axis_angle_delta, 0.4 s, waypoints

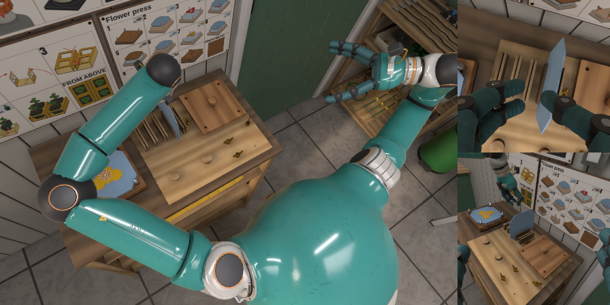R 317 -218 390, 66 67 -34, 74 -66 15, 126, tips 0 -75 146, 12 74 147, -12 74 147. L 565 149 211, 39 1 -92, 19 -98 7, 15, tips 0 15 144, 12 -17 146, -12 -16 146. Base. Camera 83 292 892, 32 -31 -89, -54 -84 10

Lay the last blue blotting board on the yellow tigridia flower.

right position: 0.0 0.0 0.0; rotation: 0.52 -0.17 0.84 0.1
left position: 1.2 -3.8 -1.6; rotation: 0.38 0.07 -0.92 11.5; gripper: 1.4; thumb: 0.0 -0.1 0.0; index: 0.0 0.1 0.0; middle: 0.0 0.1 0.1
base: -0.1 0.0 0.0
